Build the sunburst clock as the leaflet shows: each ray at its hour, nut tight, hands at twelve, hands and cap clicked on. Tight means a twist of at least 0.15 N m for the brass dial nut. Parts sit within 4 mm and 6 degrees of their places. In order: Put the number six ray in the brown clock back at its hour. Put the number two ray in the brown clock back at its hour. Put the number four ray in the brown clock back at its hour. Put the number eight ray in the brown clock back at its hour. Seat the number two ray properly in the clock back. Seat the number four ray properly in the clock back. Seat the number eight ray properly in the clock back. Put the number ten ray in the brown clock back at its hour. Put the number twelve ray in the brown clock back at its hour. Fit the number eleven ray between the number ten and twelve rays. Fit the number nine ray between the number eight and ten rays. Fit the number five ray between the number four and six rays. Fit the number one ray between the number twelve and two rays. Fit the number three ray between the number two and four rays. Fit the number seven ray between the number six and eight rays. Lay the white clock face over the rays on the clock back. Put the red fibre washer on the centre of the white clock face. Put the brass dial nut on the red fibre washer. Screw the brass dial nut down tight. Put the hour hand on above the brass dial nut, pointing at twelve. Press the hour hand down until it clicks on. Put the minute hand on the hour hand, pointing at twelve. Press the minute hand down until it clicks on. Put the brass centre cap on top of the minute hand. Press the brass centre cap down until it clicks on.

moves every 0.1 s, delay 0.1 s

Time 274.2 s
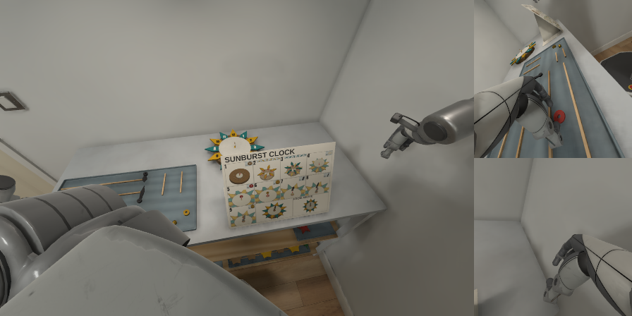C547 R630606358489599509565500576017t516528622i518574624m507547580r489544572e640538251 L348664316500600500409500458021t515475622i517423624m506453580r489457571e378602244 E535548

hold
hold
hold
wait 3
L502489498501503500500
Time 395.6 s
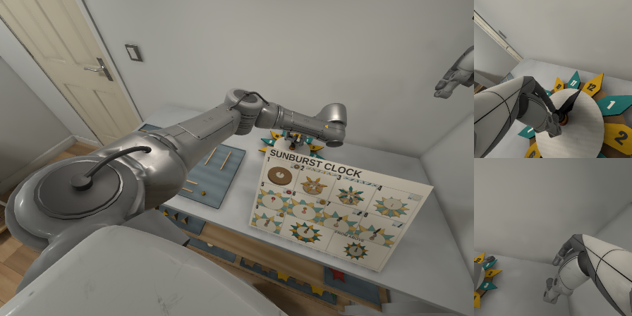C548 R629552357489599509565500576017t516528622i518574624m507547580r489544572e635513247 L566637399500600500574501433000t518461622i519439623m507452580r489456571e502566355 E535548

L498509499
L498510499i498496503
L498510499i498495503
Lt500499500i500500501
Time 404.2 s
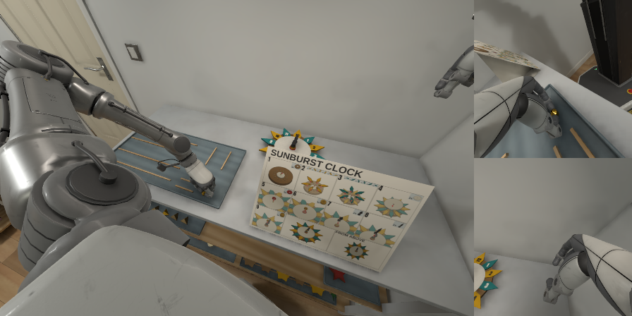C548 R629552357489599509565500576017t516528622i518574624m507547580r489544572e636513247 L468653342500600499418500557003t518462622i519435623m507453577r489457569e394537342 E535548

L515470507t500498499i500503499m500500497r500500497
L528465515t500498499m500500497r500500497
L541470521m500499498r500499498
L549479526i500503499
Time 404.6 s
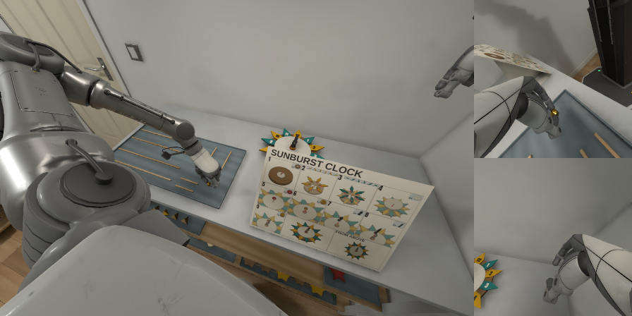C548 R629552357489599509565500576017t516528622i518574624m507547580r489544572e636514248 L476640347500600500418500557003t517463622i518435624m507453573r489457566e394532342 E535548

L552485529e535511528
L553488529e539510528
L553489528501500499500e540513526
L552489527t500496499i501504498r500499499e542513524
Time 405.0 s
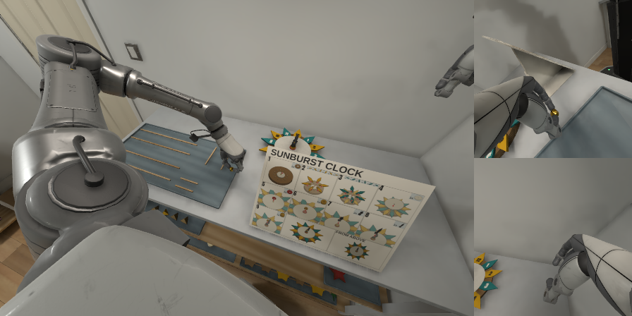C548 R629552357489599509565500576017t516528622i518574624m507547580r489544572e636513247 L499634360500600499418500557004t517463622i518434624m507452573r489456565e408536352 E535548

L552489528t500496499m500500499e547511523
L553490528t500495499i501505498m500500498r500499498
L553489528t500495498i501505498m500500497r500499497
L552489528t500495498
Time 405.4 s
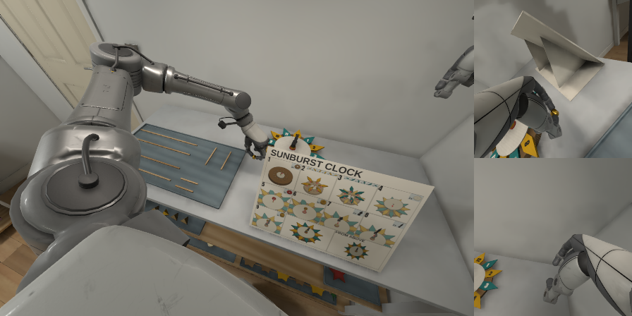C548 R629552357489599509565500576017t516528622i518574624m507547580r489544572e636513247 L522630373500600499418500557003t518463622i519435623m507452571r489455563e426541362 E535548

L552488528t500495498m500499498r500499498e554509512
L552488529t500495499i501506498m500499498e557508509
L552488529e559510505
L552490528e564514501
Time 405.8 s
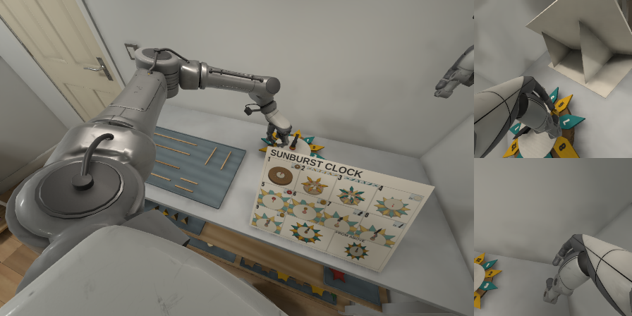C548 R629552357489599509565500576017t516528622i518574624m507547580r489544572e636513247 L545625386500600499418501557003t518462622i519435623m507451568r489453561e449545367 E535548

L549494527e565515496
L543500524e565514491
L529507515
L514511507
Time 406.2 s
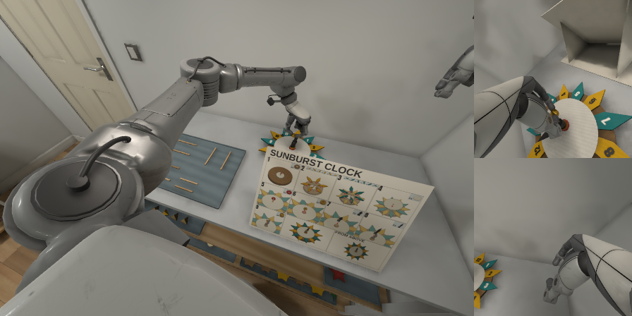C548 R629552357489599509565500576017t516528622i518574624m507547580r489544572e635513247 L565624398500600499418501557003t517463622i519435623m507451568r489453561e475551366 E535548

L503509502
Lt500495498i500504498
Lt500497499i500502499m500501501r500501501
Lt500498499m500501503r500501502
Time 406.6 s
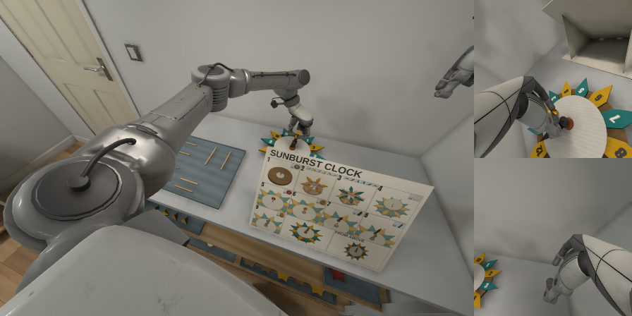C548 R629552357489599509565500576017t516528622i518574624m507547580r489544572e635513247 L567627399500600500418500557004t518463622i519435623m507451568r489453561e482554364 E535548

Lm500501504r500501503
Lt500498500
L498498499
hold
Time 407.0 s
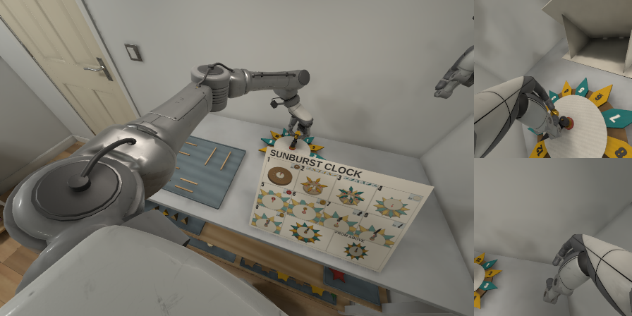C548 R629552357489599509565500576017t516528622i518574624m507547580r489544572e635513247 L567627399500600500418500557004t517463622i519435624m507453572r489455564e481554364 E535548

Lt500497499m500500501r500501501
hold
hold
Re497505505 L499507499
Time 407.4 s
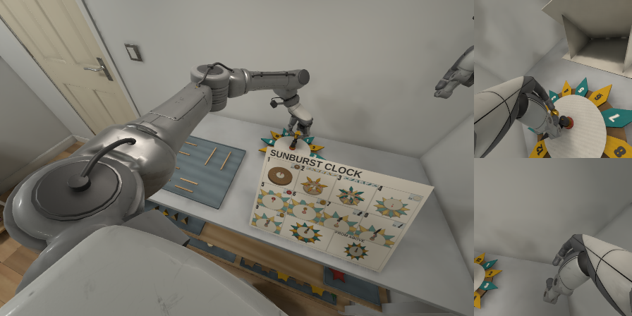C548 R629552357489599509565500576017t516528622i518574624m507547580r489544572e635513247 L567627399500600500418500557004t517463622i519434624m507453573r489456565e481553364 E535548

L500515499
L500519500
L500516501
L499511499
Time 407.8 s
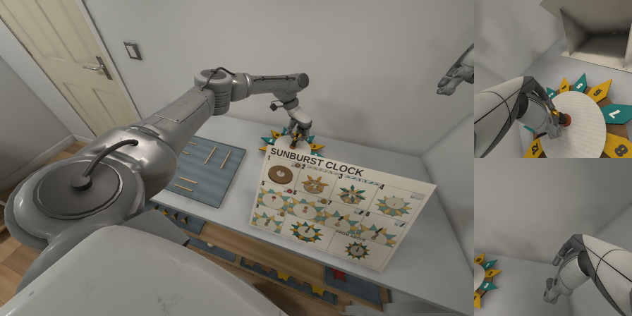C548 R629550357489599509565500576017t516528622i518574624m507547580r489544572e635512247 L567632400500600500418500557004t517463622i519434624m507453573r489456565e483556364 E535548

L500503498
L499500498
L499501498
hold
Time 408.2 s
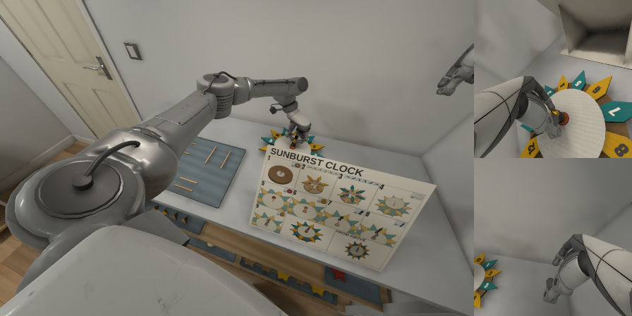C548 R629550357489599509565500576017t516528622i518574624m507547580r489544572e635512247 L567634400500600500418500557004t517463622i519435623m507453573r489456565e485559363 E535548

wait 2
Lt500499500i500501500
Lt500500501i500500501
Lt500501500i500499500
hold
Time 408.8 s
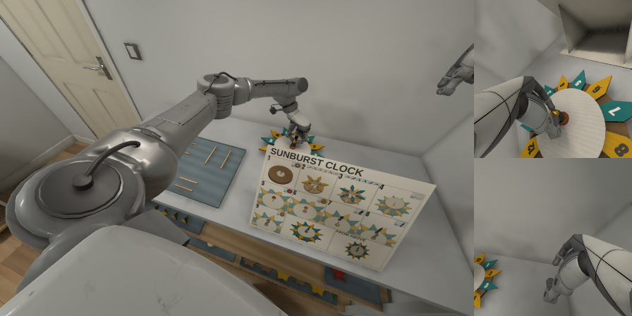C548 R629550357489599509565500576017t516528622i518574624m507547580r489544572e635512247 L567635400500600500418500557004t517464623i519434624m507453573r489456565e485559363 E535548

Lt500501499i500499499
Lt500502500i500498500
Lt500503500i500497500
Lt499503500m500500501r500500501
Li499499500m500500504r500501504
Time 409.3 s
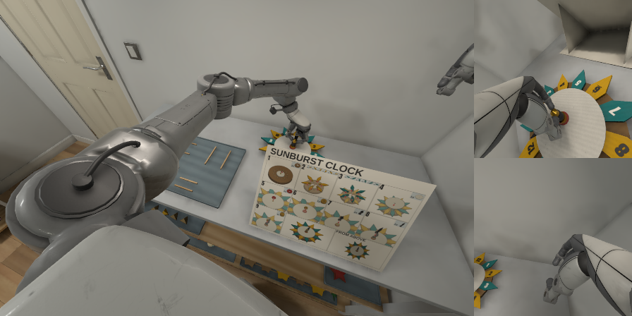C548 R629550357489599509565500576017t516528622i518574624m507547580r489544572e635512247 L567635400500600500418500557008t517466622i519432623m507453573r489456565e485559363 E535548

Lm500500505r500501505
Lt500501500m500500505
L499497498r500500502
L499492498m500500502r500500502
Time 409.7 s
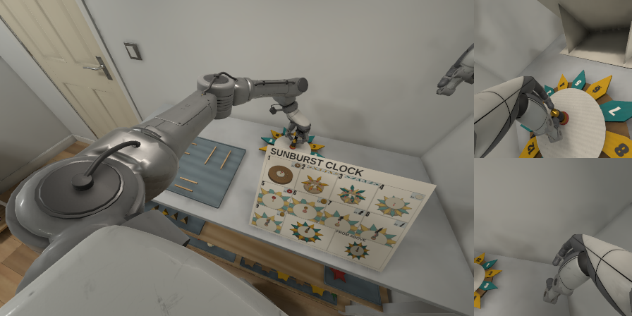C548 R629550357489599509565500576017t516528622i518574624m507547580r489544572e635512247 L567635400500600500418500557010t517468622i518430623m507453578r489457570e485559363 E535548

L498485498
L498485498m500500501
L499491497
L499496497
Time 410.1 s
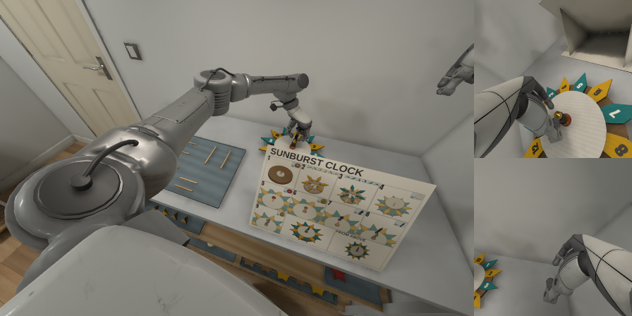C548 R629550357489599509565500576017t516528622i518574624m507547580r489544572e635512247 L567630400500600500418500557011t517468622i518430624m507453579r489457571e483556364 E535548

hold
hold
hold
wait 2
L498499498
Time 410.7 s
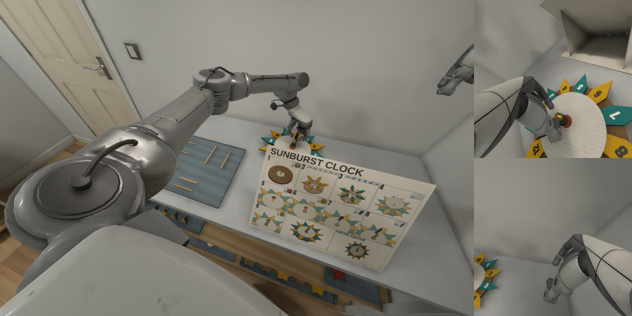C548 R629550357489599509565500576017t516528622i518574624m507547580r489544572e635512247 L567630399500600500418500557011t517468622i518430624m507453580r489457571e482556364 E535548

hold
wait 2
Lt500497500i500503500
Lt501495500i501505500
hold
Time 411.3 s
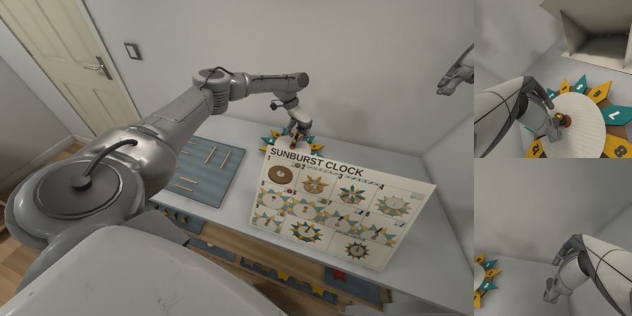C548 R629550357489599509565500576017t516528622i518574624m507547580r489544572e635512247 L567630399500600500418500557009t517467622i518432624m507453580r489457571e482556364 E535548

Lt501495500i501505500
Lt501495500i500505500
Li500505500
Lt501495500i500505500
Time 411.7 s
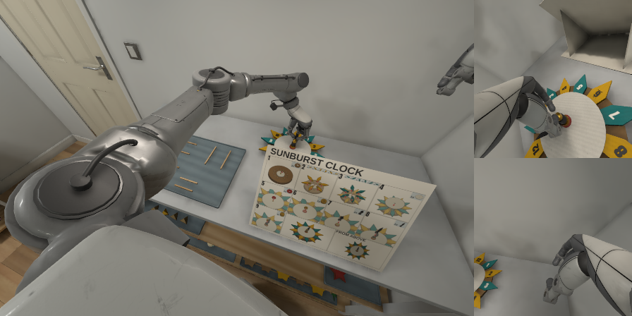C548 R629550357489599509565500576017t516528622i518574624m507547580r489544572e635512247 L567630399500600500418500557000t518461622i519438624m507453580r489457571e482556364 E535548

Lt501496500i501505500
Lt501496500i501505500
Lt500497499i500504498
Lt501487495i502513493m500500498r500500498
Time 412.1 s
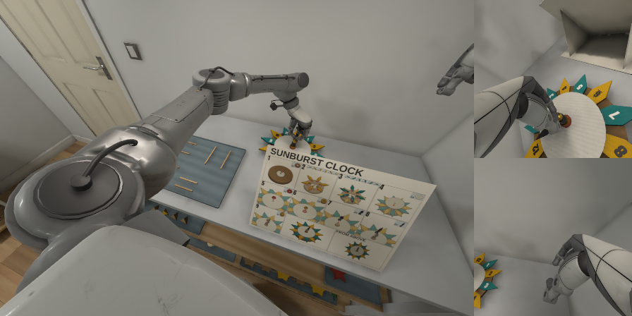C548 R629550357489599509565500576017t516528622i518574624m507547580r489544572e635512247 L567630399500600500418500557000t518456622i520443624m507453580r489457571e482556364 E535548

L499501499500500501500t502483493i503516490m500500496r500500497
L499502499t501490496i502510495r500500497
L499502498t501498499i501503498m500500497r500500497
L499503498t500500499i500501499m500500497r500500497
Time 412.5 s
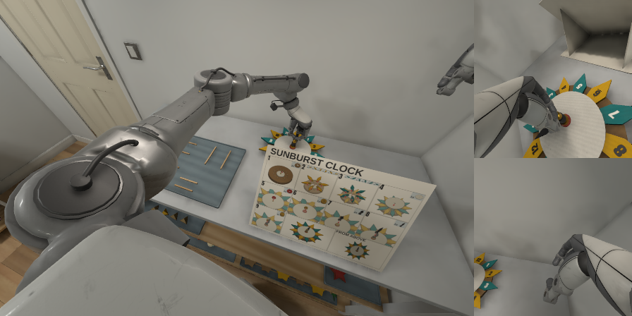C548 R629550357489599509565500576017t516528622i518574624m507547580r489544572e635512247 L567631400499600500418500557000t519455622i520444624m507453576r489457568e483556364 E535548

L499505498m500500497r500500497
L499506499m500500497r500499497
L499508499t500498500i500500501m500500499
L499508499t501496499i501502500m500500501r500499501
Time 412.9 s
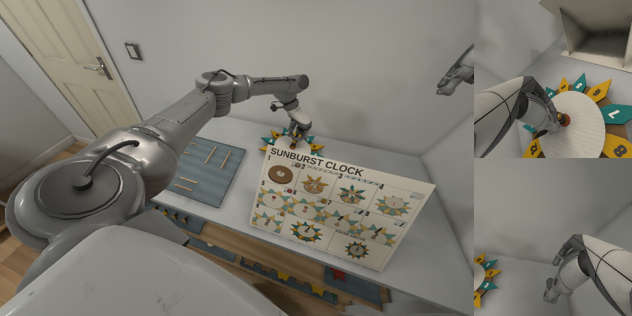C548 R629550357489599509565500576017t516528622i518574624m507547580r489544572e635512248 L567632400500600500418500557000t518457621i520445622m507453572r489456564e484557364 E535548

Lt501495499i500502500m500500503r500500503
L498507499
L498505498i500503500m500500502e508501499
L498503499r500500501
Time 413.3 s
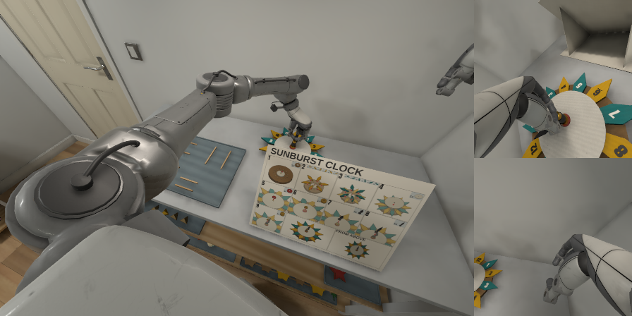C547 R629550357489599509565500576017t516528622i518574624m507547580r489544572e635512248 L568632400500600500418500557000t518457621i520445621m507453575r489456567e485558364 E535548

L498499499t501494499m500500501
L498496498
L499493498t500494499i500504499
L499493498t500494499i500505498
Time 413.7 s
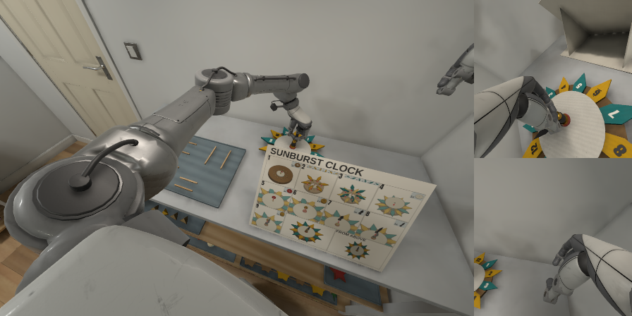C548 R629550357489599509565500576017t516528622i518574624m507547580r489544572e635512247 L567631400499600500418499557000t519456622i520444623m507453576r489456568e484556364 E535548

L499495498t501493498i501507497
L499497498t501493497
Lt501492497i502508496m500500499r500500499
Lt501491496i502509495
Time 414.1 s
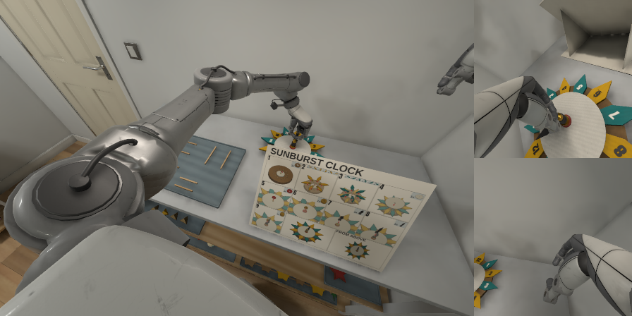C548 R629550357489599509565500576017t516528622i518574624m507547580r489544572e635512247 L567629400499600500418500557000t519455622i520444624m507453576r489456568e483555364 E535548

L499497498t501492497
L499487498t500502499i500499498m500500501r500500501
L498474497t497517500i497484500m500500504r500501503
L497457494t496525500i497475500m500500505r500501504
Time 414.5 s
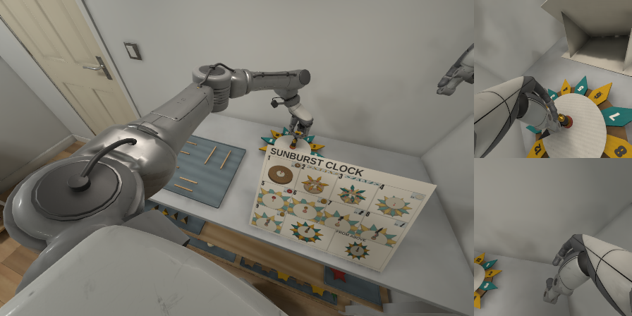C548 R629550357489599509565500576017t516528622i518574624m507547580r489544572e635512247 L567626399499600500418500557000t519457622i521443623m507453576r489456567e482554364 E535548

L495446489i496478501e488469505
L490445478r500500502e478465505
L485452466i499497500e468469504
L481466456e464474502
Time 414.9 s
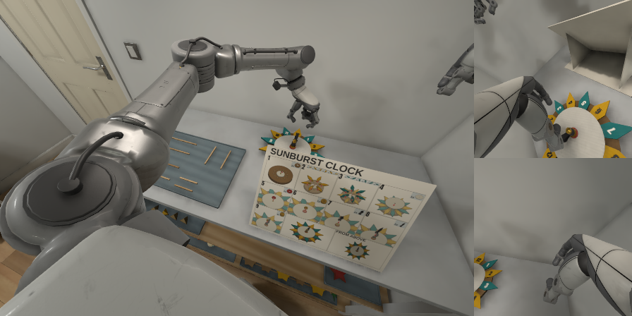C548 R629550357489599509565500576017t516528622i518574624m507547580r489544572e635512247 L564604393500600501418499557028t515480622i517418624m507453580r489457571e473540366 E535548

L481480453i500501500e468480500
L484492462e477489499
L489497474t500499500
L495500486
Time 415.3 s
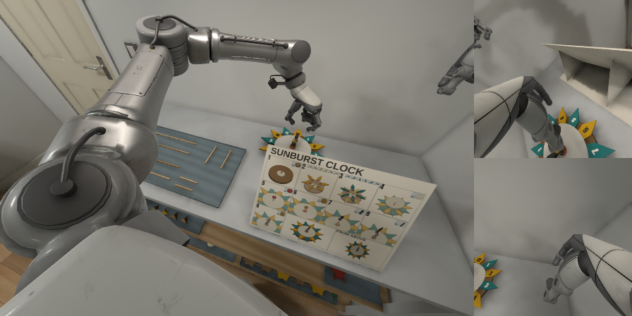C548 R629550357489599509565500576017t516528622i518574624m507547580r489544572e635512247 L558597376500600501418499557028t515480622i517419624m507453580r489457571e458530367 E535548

hold
hold
hold
hold
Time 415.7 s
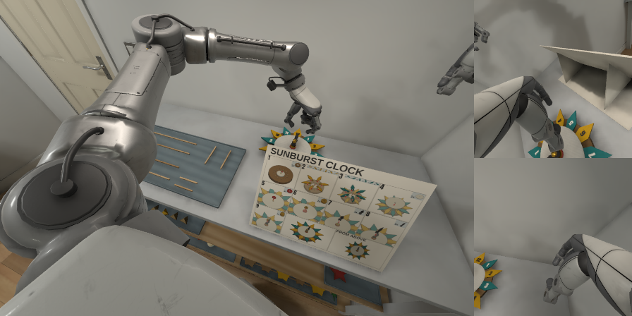C548 R629550357489599509565500576017t516528622i518574624m507547580r489544572e635512247 L557597374499600500418500557028t515480622i517419624m507453580r489457571e456529366 E535548

hold
L500499499
hold
hold
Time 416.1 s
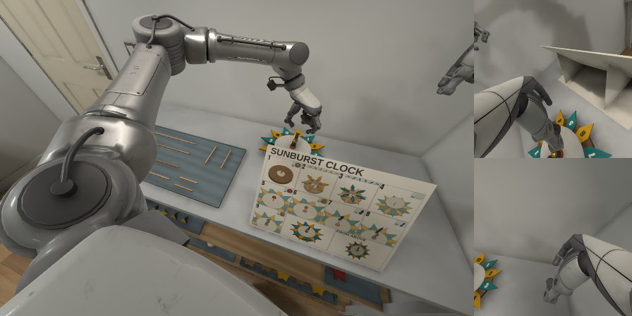C548 R629550357489599509565500576017t516528622i518574624m507547580r489544572e635512247 L557597374499600500418500557028t515480622i517419624m507453580r489457571e456529367 E535548

hold
hold
hold
hold
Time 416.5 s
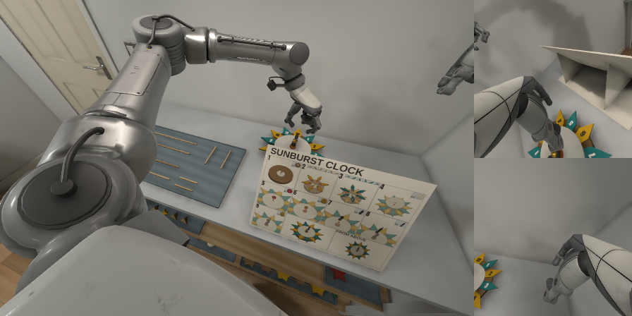C548 R629550357489599509565500576017t516528622i518574624m507547580r489544572e635512247 L557597374499600500418500557028t515480622i517419624m507453580r489457571e456529367 E535548

hold
hold
hold
hold
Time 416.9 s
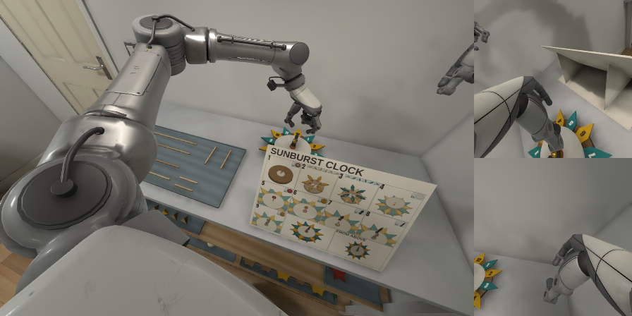C548 R629550357489599509565500576017t516528622i518574624m507547580r489544572e635512247 L557597374499600500418500557028t515480622i517419624m507453580r489457571e456529367 E535548

done
